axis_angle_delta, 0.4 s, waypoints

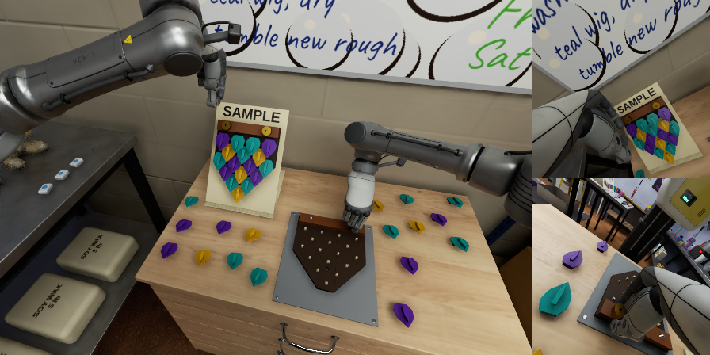R 595 -196 43, 0 0 -100, -97 24 0, 17, tips 15 27 134, 16 73 135, 8 47 74, -11 45 66. L 654 162 362, 0 0 -100, -100 0 0, 5, tips 17 -35 122, 19 -66 124, 7 -47 80, -11 -44 71. Base. Camera 139 8 636, 72 7 -69, 9 -100 0

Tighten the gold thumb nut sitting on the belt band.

right position: 0.1 0.0 0.1; rotation: 0.01 -0.22 -0.98 1.6; gripper: 1.1; thumb: 0.1 0.6 0.0; index: 0.0 0.1 0.0; middle: -0.1 0.0 0.6; ring: 0.0 -0.1 0.6
left position: 0.0 0.0 0.0; rotation: 0.29 -0.96 0.03 0.1; gripper: 0.5; thumb: 0.0 0.0 0.0; index: 0.0 0.0 0.0; middle: 0.0 0.0 0.0; ring: 0.0 0.0 0.0
base: 0.0 0.0 0.0
